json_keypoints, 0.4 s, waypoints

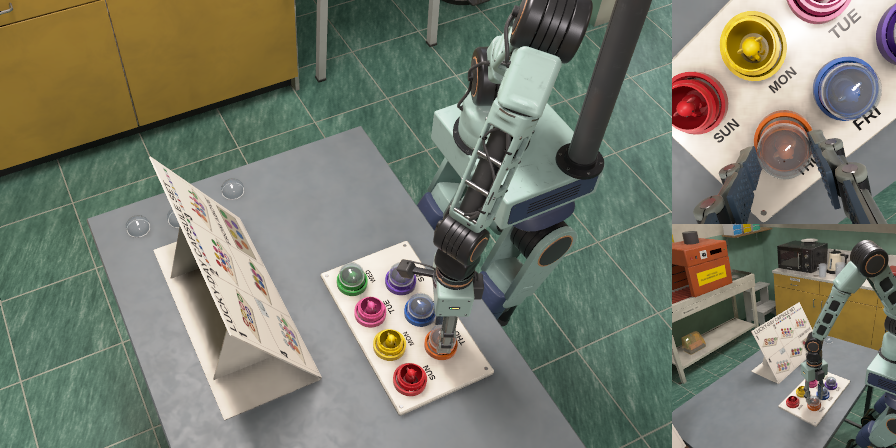R 275 269 868, 0 -1 -100, -44 -90 1, 48. Base. Camera 786 894 2160, -27 -57 -78, -90 43 0
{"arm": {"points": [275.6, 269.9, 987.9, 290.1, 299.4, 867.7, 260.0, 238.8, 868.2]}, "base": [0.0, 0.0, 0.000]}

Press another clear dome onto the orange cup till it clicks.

{"arm": {"points": [276.3, 269.6, 986.4, 293.1, 304.6, 866.1, 258.3, 232.8, 866.7]}, "base": [-0.1, 0.0, 0.000]}
